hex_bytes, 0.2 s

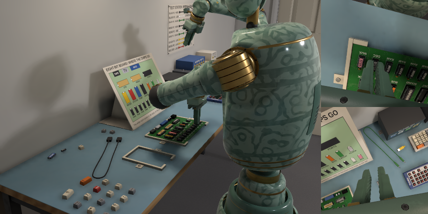R 135 240 1607, -30 91 30, 65 -3 76, 14. L 166 548 1319, 1 100 1, -47 1 -88, 6. Base. Camera 574, 0 34 94, 100 0 0

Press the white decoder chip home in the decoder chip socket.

800800800800800800DF17FF7FC831800800800FF3800800800
